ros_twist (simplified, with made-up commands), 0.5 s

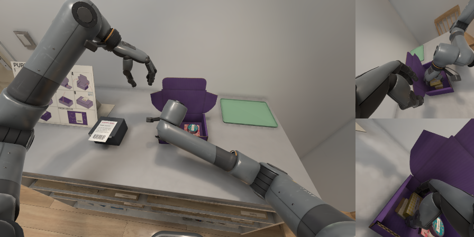R 564 51 891, 1 -2 -100, 100 2 1, 65, tips 17 13 124, 28 94 125, 6 95 124, -16 87 121. L 565 159 1131, 0 0 -100, -37 93 0, 40, tips 17 -18 124, 26 -74 125, 6 -75 125, -15 -75 121. Base. Camera 131 4 1387, 70 4 -71, 5 -100 0

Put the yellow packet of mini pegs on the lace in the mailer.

right_twist: {linear: {x: 0.000, y: 0.000, z: -0.020}, angular: {x: 0.00, y: 0.00, z: 0.00}}
right_gripper: {position: 0.050}
right_thumb: {thumb_x: 0.000, thumb_y: 0.000, thumb_z: 0.000}
right_index: {index_x: 0.000, index_y: 0.000, index_z: 0.000}
right_middle: {middle_x: 0.000, middle_y: 0.000, middle_z: 0.000}
right_ring: {ring_x: 0.000, ring_y: 0.000, ring_z: 0.000}
left_twist: {linear: {x: 0.000, y: 0.000, z: 0.000}, angular: {x: 0.00, y: 0.00, z: 0.00}}
left_gripper: {position: 0.040}
left_thumb: {thumb_x: 0.000, thumb_y: 0.000, thumb_z: 0.000}
left_index: {index_x: 0.000, index_y: 0.000, index_z: 0.000}
left_middle: {middle_x: 0.000, middle_y: 0.000, middle_z: 0.000}
left_ring: {ring_x: 0.000, ring_y: 0.000, ring_z: 0.000}
cmd_vel: {linear: {x: 0.000, y: 0.000}, angular: {z: 0.000}}
